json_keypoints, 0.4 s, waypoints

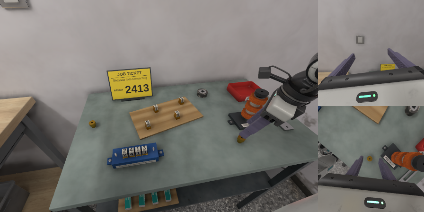R 333 -424 80, 23 4 -97, 44 -90 6, 60. L 480 262 462, 94 -32 -7, -30 -93 22, 128. Base. Head -20 41. Camera 149 -29 453, 70 -26 -66, -34 -94 0
{"right": {"points": [306.2, -429.4, 196.6, 315.5, -388.1, 77.4, 350.9, -460.1, 82.3]}, "left": {"points": [366.6, 300.7, 470.0, 457.6, 193.3, 478.4, 502.1, 330.4, 445.1]}, "base": [0.0, 0.0, 0.000], "head": [-0.348, 0.723]}

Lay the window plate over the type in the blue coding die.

{"right": {"points": [308.9, -580.8, 186.3, 344.7, -547.8, 69.4, 346.3, -628.0, 75.0]}, "left": {"points": [366.7, 300.7, 470.0, 457.7, 193.3, 478.3, 502.2, 330.5, 445.1]}, "base": [-0.1, 0.0, 0.000], "head": [-0.347, 0.723]}
